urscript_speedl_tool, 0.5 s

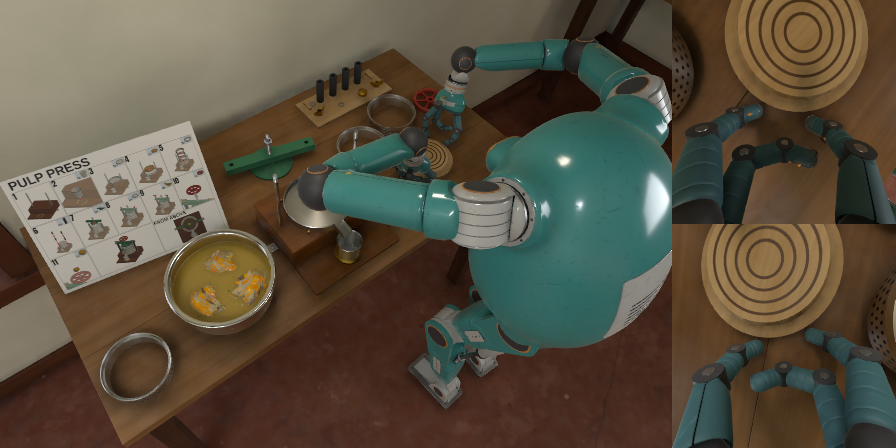R 331 1087 1059, -16 93 -33, -78 9 62, 20, tips 0 -32 146, 12 31 147, -12 -21 107. L 241 1087 895, 18 94 30, 94 -7 -33, 21, tips 0 33 146, 12 -31 147, -12 21 107. Base. Camera 1104, 2 83 56, 100 -2 0

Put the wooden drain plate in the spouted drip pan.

speedl(in_tool([-0.001, 0.000, 0.003, 0.00, 0.00, 0.00]), a=5) # right
rq_move(214) # right
set_thumb([0.000, 0.000, 0.000]) # right
set_index([0.000, 0.000, 0.000]) # right
set_middle([0.000, 0.000, 0.000]) # right
speedl(in_tool([0.000, -0.001, 0.006, 0.00, 0.00, 0.00]), a=5) # left
rq_move(212) # left
set_thumb([0.000, 0.000, 0.000]) # left
set_index([0.000, 0.000, 0.000]) # left
set_middle([0.000, 0.000, 0.000]) # left
set_base([0.000, 0.000, 0.000])
